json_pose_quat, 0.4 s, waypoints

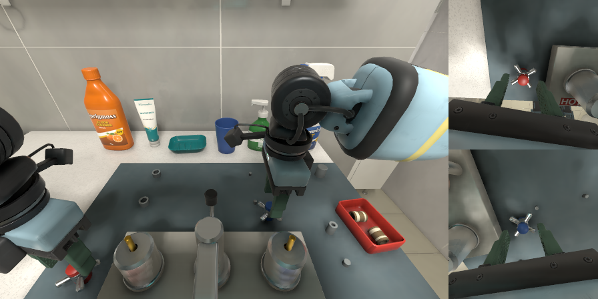R 465 -96 67, 0 1 -100, 100 -1 0, 50. L 348 232 66, 0 0 -100, -17 -99 0, 50. Base. Camera 221 0 359, 82 0 -58, 0 -100 0
{"right": {"position": [0.465, -0.096, 0.067], "rotation": [0.002, -0.709, -0.705, -0.002], "gripper": 0.050}, "left": {"position": [0.348, 0.232, 0.066], "rotation": [0.001, 0.996, -0.085, 0.002], "gripper": 0.050}, "base": [0.000, 0.000, 0.000]}

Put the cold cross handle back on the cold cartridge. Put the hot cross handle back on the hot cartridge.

{"right": {"position": [0.465, -0.096, 0.029], "rotation": [0.002, -0.710, -0.704, -0.002]}, "left": {"position": [0.348, 0.232, 0.029]}}
